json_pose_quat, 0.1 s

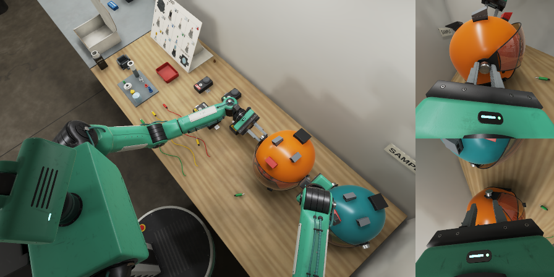R 722 -172 254, 41 34 -85, -85 -19 -49, 38. L 699 115 158, 21 -98 0, -91 -19 -38, 27. Base. Camera 367 -309 1205, 10 45 -89, 89 -44 -12
{"right": {"position": [0.722, -0.172, 0.254], "rotation": [0.269, -0.768, 0.577, -0.067], "gripper": 0.038}, "left": {"position": [0.699, 0.115, 0.158], "rotation": [0.333, 0.453, -0.542, 0.624], "gripper": 0.027}, "base": [0.000, 0.000, 0.000]}

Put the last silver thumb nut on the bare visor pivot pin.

{"right": {"position": [0.722, -0.171, 0.255]}, "left": {"position": [0.698, 0.117, 0.159], "rotation": [0.333, 0.454, -0.542, 0.624], "gripper": 0.039}, "base": [0.000, 0.000, 0.001]}
